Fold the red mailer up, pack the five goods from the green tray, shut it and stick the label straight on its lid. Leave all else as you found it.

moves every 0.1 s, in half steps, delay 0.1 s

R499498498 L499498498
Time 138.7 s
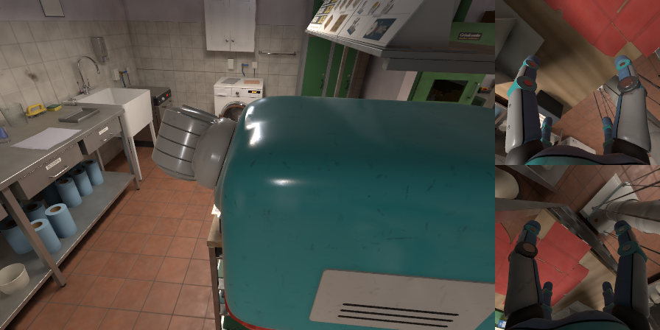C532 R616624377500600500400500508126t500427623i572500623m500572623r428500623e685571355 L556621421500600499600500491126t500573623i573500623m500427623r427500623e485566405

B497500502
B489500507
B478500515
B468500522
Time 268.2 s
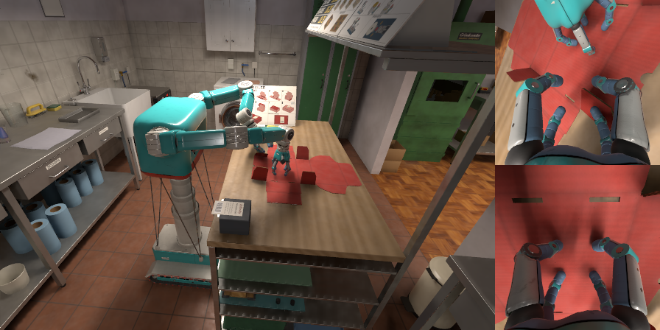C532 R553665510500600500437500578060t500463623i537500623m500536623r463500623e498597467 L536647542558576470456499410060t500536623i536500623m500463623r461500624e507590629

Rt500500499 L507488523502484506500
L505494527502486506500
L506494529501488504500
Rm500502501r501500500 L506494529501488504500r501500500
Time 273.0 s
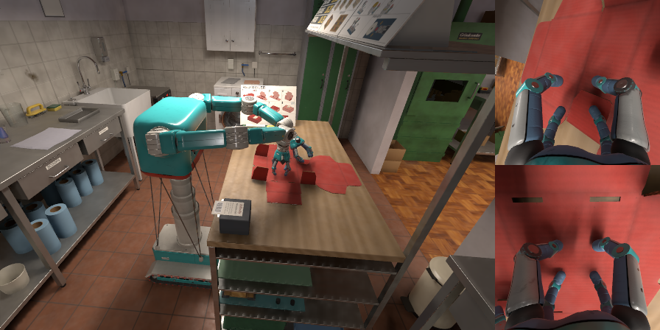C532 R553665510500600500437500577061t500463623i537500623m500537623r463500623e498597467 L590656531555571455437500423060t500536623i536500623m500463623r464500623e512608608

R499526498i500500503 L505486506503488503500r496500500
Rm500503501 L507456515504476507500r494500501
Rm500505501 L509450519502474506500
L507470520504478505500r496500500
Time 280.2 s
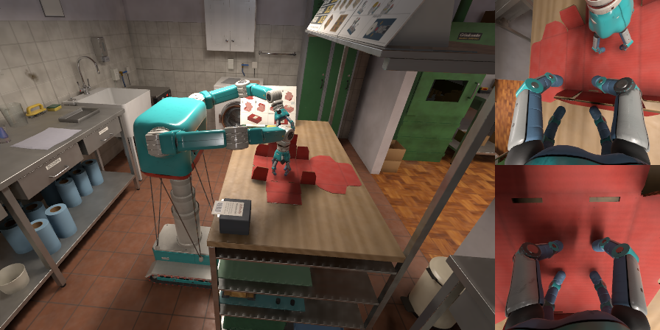C532 R553665510500600500437500578060t500464622i537500623m500538623r463500623e498597467 L565626553536576447418500443060t500536623i536500623m500463623r463500623e503590638

Rt500500501 L509518587500500500500
L509522584e470506547
L508506580e470502542
L509488572e473498533
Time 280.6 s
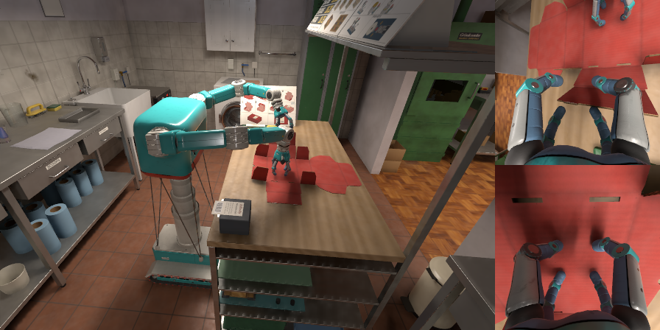C532 R553665510500600500437500578061t500463623i537500623m500538623r463500623e498597467 L566629572536576446418500443060t500536623i536500623m500463623r463500623e496593650

L507490544e484498519
hold
Rm500498500r499500500
hold
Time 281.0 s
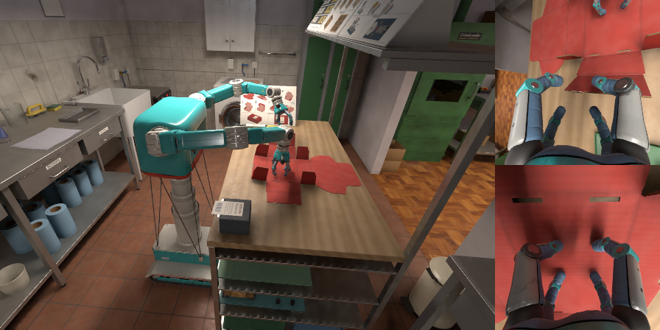C532 R553665510500600500437500578061t500463623i537500623m500538623r463500623e498597467 L567628580536576446417499443060t500536623i536500623m500463623r463500623e493592655

hold
hold
R497482500506498492500 L481488463509498508500
R496438493512498487500 L464478425522496516500
R498410470517498483500i501500500e484434427 L462482404526496517500
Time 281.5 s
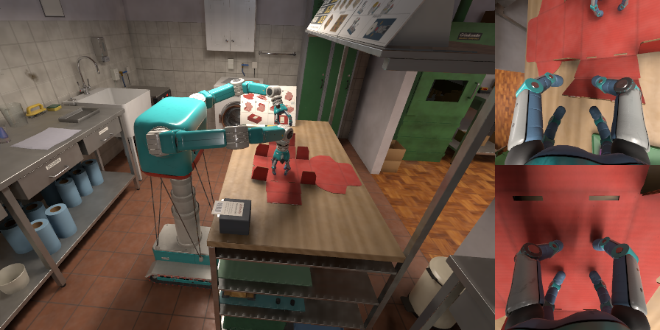C532 R553662511502600502436500577059t500463623i539500625m500536623r463500623e498595465 L565627575533580451418499443060t500536623i536500623m500463623r463500623e494591653

R494414447514496483500i498500499m500501500r501500500e474440412 L468496401524496519500
R497442423513496484500i497500498m500501500e471468399 L479512405524496519500
R501470404514498485500e465490393 L487522403523496517500
R501484394515498487500e459494398 L490532403523496517500
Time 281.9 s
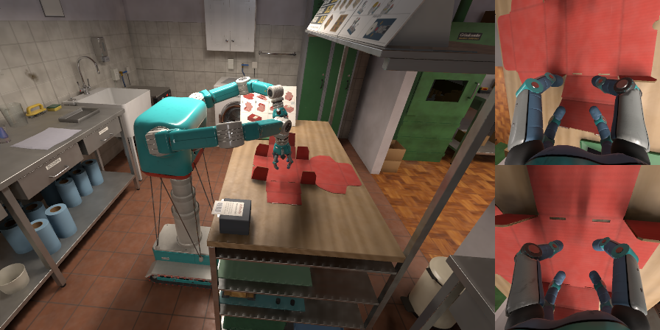C532 R553647497515598513434500575059t500463623i537500624m500536623r463500623e492584446 L559628554522592468420499440060t500536623i536500623m500463623r463500623e504584633

R499482395514496485500e453500403 L490542411523496517500
R498488396513496484500e450510408 L491560428524496516500
R501498397512496487500e448518418 L494578441526496517500
R505510398512496487500e450524430 L496588456524496519500
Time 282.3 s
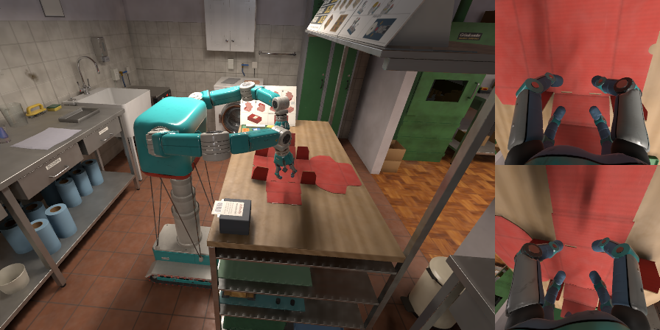C532 R553645474525594524432500574060t500463623i536500623m500537623r463500623e482584424 L556640536510599487422500438060t500536623i536500623m500463623r463500623e510586607

R504524401514498485500e454534437 L497592469522496516500
R505542411514498485500e460542447 L497588481512498508500
R506556424512498487500e473544463 L498580491504500502500
R505560456506498492500 L500560500
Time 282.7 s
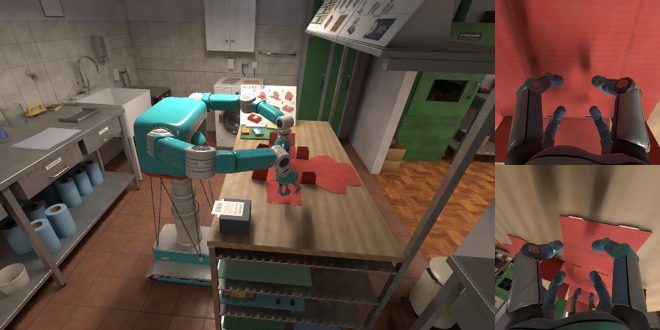C532 R555652453534588534431499572060t500463623i536500623m500537623r463500623e471591410 L556660530500600500423500436060t500536623i536500623m500463623r463500623e510598587

R501554486 L500536500
R500534500 L498522501t500501501m500500501r500500501
Li501500501
hold
